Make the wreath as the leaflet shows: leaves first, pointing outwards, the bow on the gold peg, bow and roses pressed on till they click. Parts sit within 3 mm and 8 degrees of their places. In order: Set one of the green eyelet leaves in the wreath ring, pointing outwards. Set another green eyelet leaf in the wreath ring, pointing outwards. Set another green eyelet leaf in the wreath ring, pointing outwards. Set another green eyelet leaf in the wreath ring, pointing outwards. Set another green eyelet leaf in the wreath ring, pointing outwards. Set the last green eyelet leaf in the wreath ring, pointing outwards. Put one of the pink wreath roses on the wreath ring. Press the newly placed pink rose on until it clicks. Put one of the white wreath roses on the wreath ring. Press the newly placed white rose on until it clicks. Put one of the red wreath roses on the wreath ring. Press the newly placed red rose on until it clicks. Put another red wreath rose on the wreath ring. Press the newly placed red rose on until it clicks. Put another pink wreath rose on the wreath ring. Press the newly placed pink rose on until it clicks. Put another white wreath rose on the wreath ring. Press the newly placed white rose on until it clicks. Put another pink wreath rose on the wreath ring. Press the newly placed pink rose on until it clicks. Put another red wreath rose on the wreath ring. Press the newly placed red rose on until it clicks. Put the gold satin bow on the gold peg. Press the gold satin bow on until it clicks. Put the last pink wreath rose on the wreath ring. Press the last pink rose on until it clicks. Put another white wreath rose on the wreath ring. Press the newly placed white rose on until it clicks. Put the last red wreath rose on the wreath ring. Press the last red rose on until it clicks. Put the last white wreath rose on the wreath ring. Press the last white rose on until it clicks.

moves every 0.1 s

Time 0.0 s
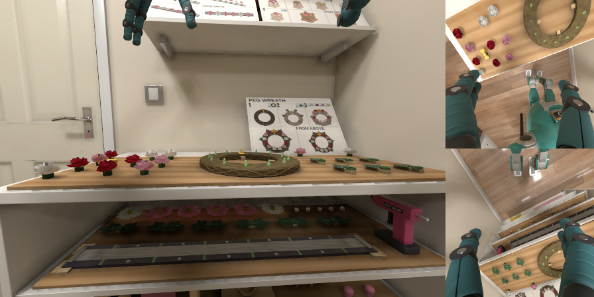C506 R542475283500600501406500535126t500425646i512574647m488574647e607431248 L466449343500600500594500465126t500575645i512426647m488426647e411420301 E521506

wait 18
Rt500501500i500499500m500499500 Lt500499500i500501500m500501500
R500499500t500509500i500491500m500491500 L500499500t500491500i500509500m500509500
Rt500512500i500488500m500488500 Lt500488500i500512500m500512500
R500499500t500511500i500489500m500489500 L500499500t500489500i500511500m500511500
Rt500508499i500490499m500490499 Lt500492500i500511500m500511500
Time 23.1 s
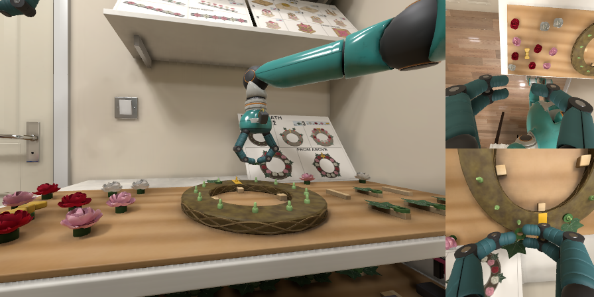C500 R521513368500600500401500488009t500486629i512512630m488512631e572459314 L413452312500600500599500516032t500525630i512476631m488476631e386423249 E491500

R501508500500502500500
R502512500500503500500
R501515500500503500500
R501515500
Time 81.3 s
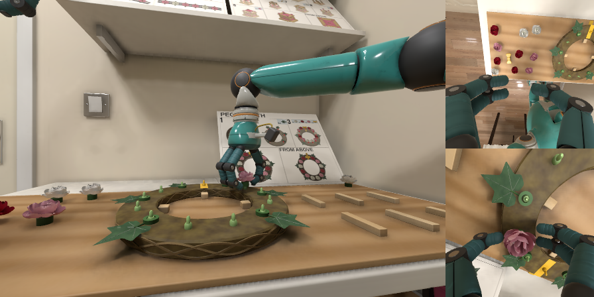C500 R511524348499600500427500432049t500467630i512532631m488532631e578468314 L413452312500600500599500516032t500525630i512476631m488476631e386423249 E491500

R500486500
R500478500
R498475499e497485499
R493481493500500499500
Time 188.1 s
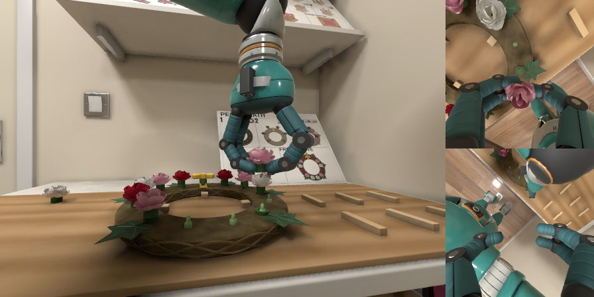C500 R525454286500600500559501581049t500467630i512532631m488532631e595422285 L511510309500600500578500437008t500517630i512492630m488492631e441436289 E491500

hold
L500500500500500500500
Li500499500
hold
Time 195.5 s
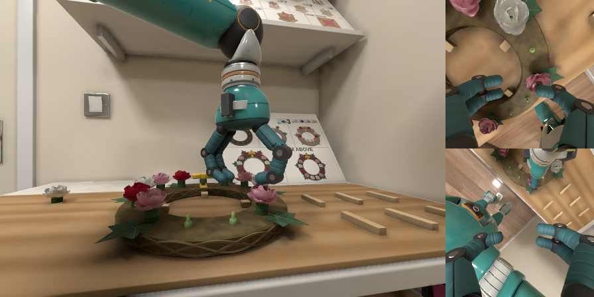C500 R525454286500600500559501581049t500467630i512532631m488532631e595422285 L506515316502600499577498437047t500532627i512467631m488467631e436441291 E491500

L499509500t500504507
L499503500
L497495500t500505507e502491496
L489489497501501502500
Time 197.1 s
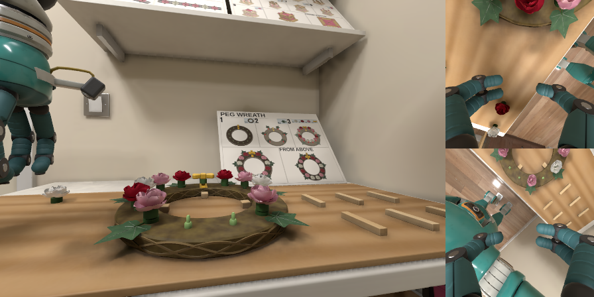C500 R525455286499600500559501581049t500467630i512532631m488532631e595422285 L436510298500600501555500417049t500533630i512467631m488467631e376441254 E491500

L439500484499508500500
L439500484499508501500
L440500484500507501500
L440500484500507501500
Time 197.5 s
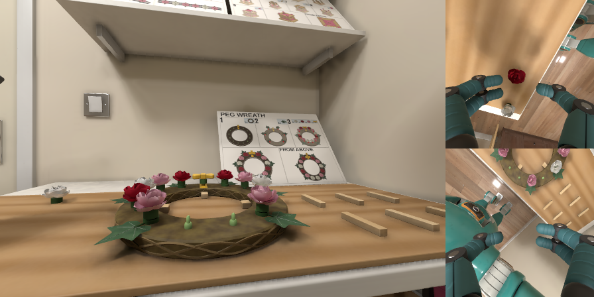C500 R525455286499600500559501581049t500467630i512532631m488532631e595422285 L410510291501600500546500411049t500533630i512467631m488467631e365449230 E491500

L440501484500508501500
L446503485500507501500
L455506488500506501500
L471511493500504500500
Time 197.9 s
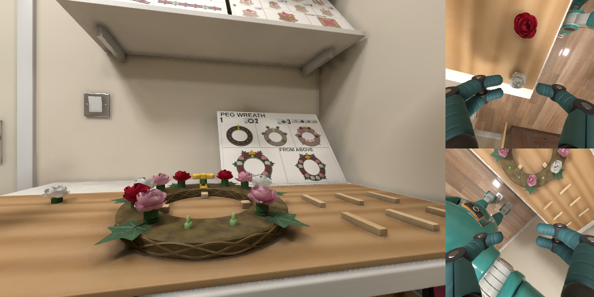C500 R525455286500600500559501581049t500467630i512532631m488532631e595422285 L386511284500600500536500407049t500533630i512467631m488467631e363454213 E491500

L486514497
L496510499
L500504500
hold
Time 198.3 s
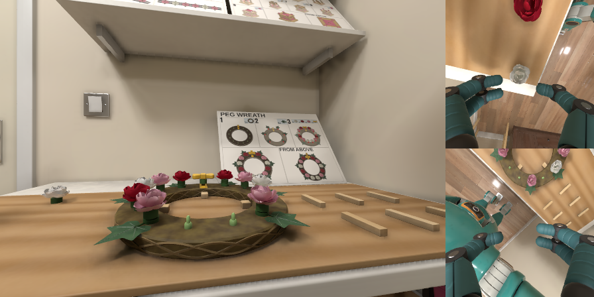C500 R525455286500600500559501581049t500467630i512532631m488532631e595422285 L383515283500600500535500406049t500533630i512467631m488467631e362454211 E491500

hold
hold
L501508500
L501517500499501501500
L501524500
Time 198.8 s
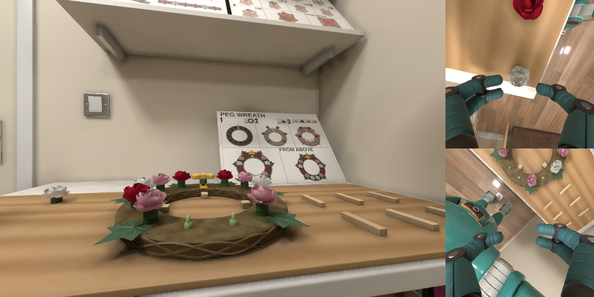C500 R525455286500600500559501581049t500467630i512532631m488532631e595422285 L383519283500600500535500406049t500533630i512467631m488467631e362454212 E491500

L501525500
L500523500
L500519500
L500511500
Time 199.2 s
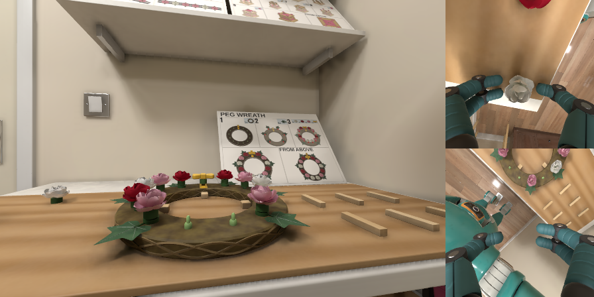C500 R525455286500600500559501581049t500467630i512532631m488532631e595422285 L383529284499600499534500406049t500533630i512467631m488467631e362455214 E491500

hold
Li500500501
Lm500500501
Lt500497499i500505500m500505500
L500500500t500488499i500513500m500512500
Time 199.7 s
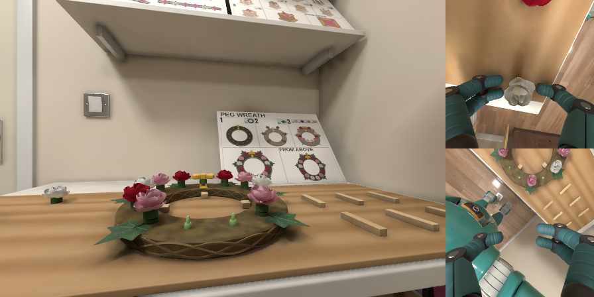C500 R525455286500600500559501581049t500467630i512532631m488532631e595422285 L383529284499600500534500406045t500532630i512469631m488469631e362455214 E491500

L500499500
Lt500488500i500512500m500512500
Lt500491500i500512500m500512500
Li500505500m500507500
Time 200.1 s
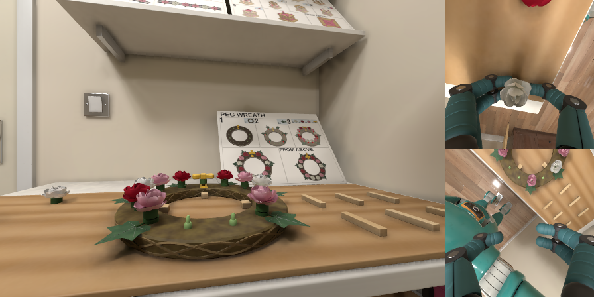C500 R525455286500600500559501581049t500467630i512532631m488532631e595422285 L383529284500600500534500406020t500519630i512483631m488482631e362455214 E491500

Lt500494500i500505500m500505500
Lt500504499i500501499m500501499
Lt500502499i500504499m500504499
Lt500497500i500503500m500503500
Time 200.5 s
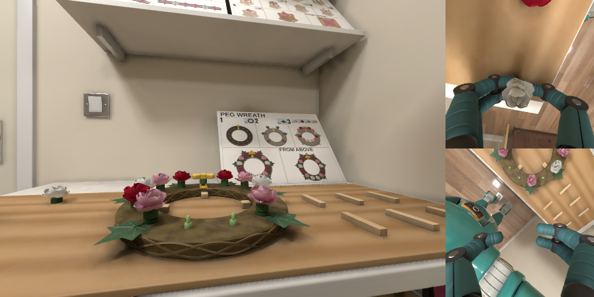C500 R525455286500600500559501581049t500467630i512532631m488532631e595422285 L383529284500600500534500406013t500518629i512488630m488488630e362455214 E491500

hold
hold
L500499500t500500499i500501499m500501499
L500491500t500499498i500503498m500503498
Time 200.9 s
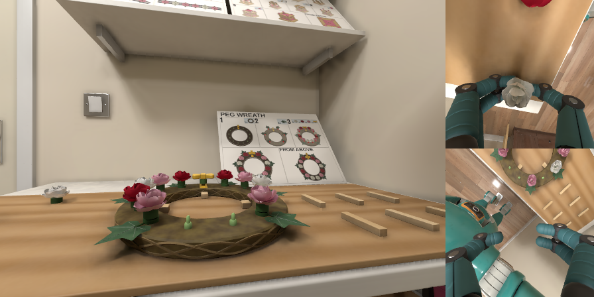C500 R525455286500600500559501581049t500467630i512532631m488532631e595422285 L383529284500600499534500406010t500515630i512488631m488489631e362455214 E491500

L501481500t500497497i500505497m500505497
L505466501i500504498m500504498
L511456502500501500500t500495498i500504499m500504499
L529465505500504500500
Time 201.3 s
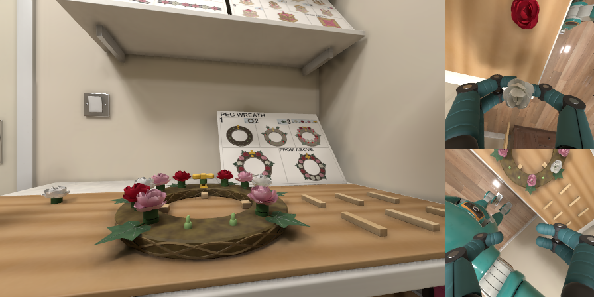C500 R525455286500600500559501581049t500467630i512532631m488532631e595422285 L387513284499600500533500406007t500514629i512490630m488490630e363454213 E491500

L548481508500506500500i500504499
L559493510500507500500
L562499511500507499500
L563500511500507499500t500497499i500503499e512488550
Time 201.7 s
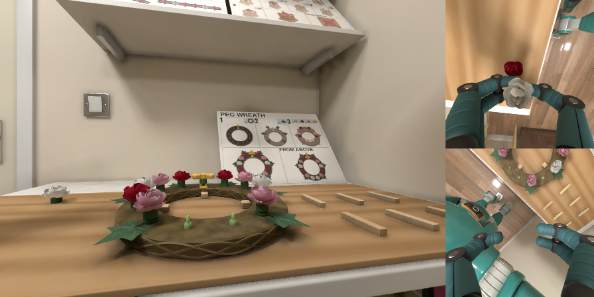C500 R525455286500600500559501581049t500467630i512532631m488532631e595422285 L413510289500600500523500403006t500514629i512490630m488491630e364451228 E491500

L563500510500508499500m500502499e518486553
L563500510500508500500t500498499i500502499e523486555
L563501511500507499500m500501500e529488556
L563500511500507499500t500499499e536488555
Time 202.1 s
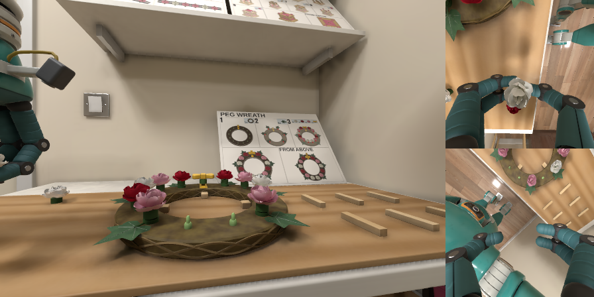C500 R525455286500600500559500581049t500467630i512532631m488532631e595422285 L440510293499600500512500401007t500514629i512490630m488491630e374445253 E491500

L563500511500508499500t500499500e542490553
L563500511500508499500i500501500e546492549
L562500511500507499500e550494544
L558500509500507499500m500501500e549497537
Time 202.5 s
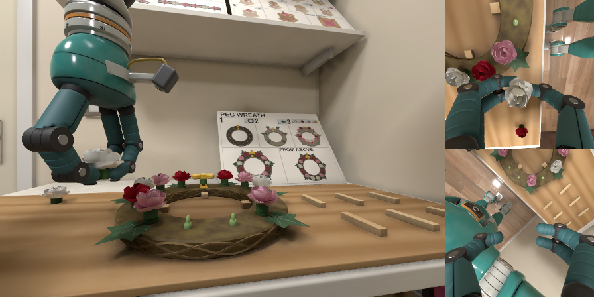C500 R525455286500600500559501581049t500467630i512532631m488532631e595422285 L468510298499600499500499400007t500515630i512490631m488491631e394440274 E491500

L552500508500506500500i500501499e545497529
L539499506501505499500t500499499
L526500504501503499500m500500499
L517500503500502499500
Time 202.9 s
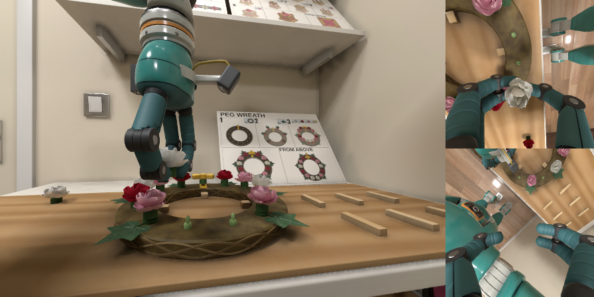C500 R525455286500600500559501581049t500467630i512532631m488532631e595422285 L483510300500600500494500400007t500515629i512490630m488490631e410440284 E491500

L511500502500502500500t500499500
L507500502m500501500
L504500501t500498499i500502499m500502499
hold
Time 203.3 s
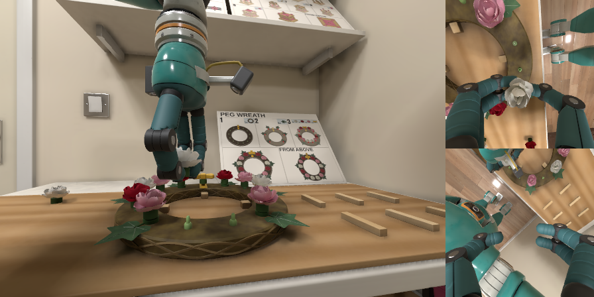C500 R525455286500600500559501581049t500467630i512532631m488532631e595422285 L486510301499600500492500400007t500515629i512490630m488490630e414440286 E491500

hold
Lm500502500
hold
hold
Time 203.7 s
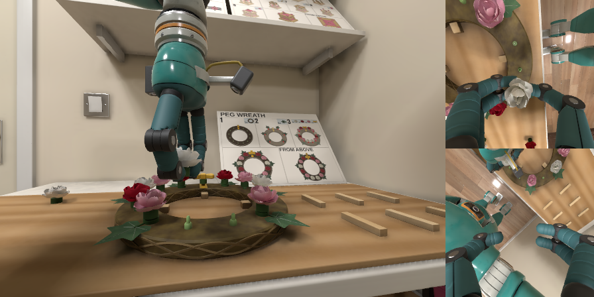C500 R525455286500600500559501581049t500467630i512532631m488532631e595422285 L486510301500600500492500400007t500515629i512490630m488491631e414440286 E491500

hold
Lm500501499
Li500501500
Lt500499500
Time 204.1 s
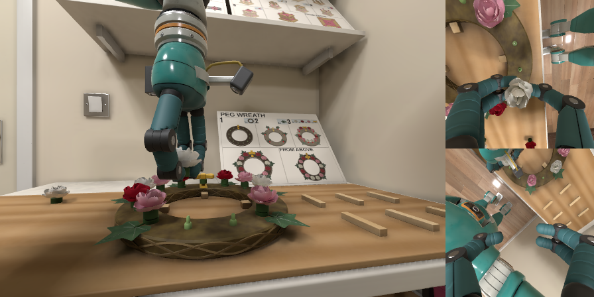C500 R525455286500600500559501581049t500467630i512532631m488532631e595422285 L486510300500600500492500400007t500515629i512490631m488491630e414440286 E491500

hold
L501501500
L502508500
L503515500
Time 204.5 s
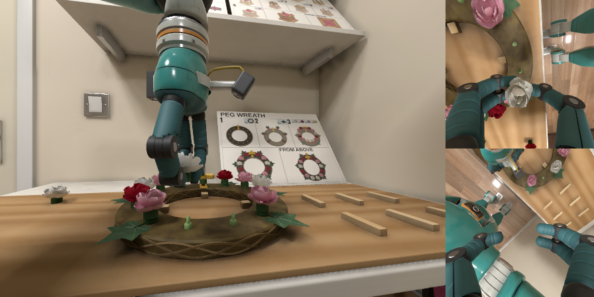C500 R525455286500600500559501581049t500467630i512532631m488532631e595422285 L487513300500600500493500400007t500515630i512490631m488491630e414441286 E491500

L504519500m500500501
L504519500
L502516500
L501511500m500501499
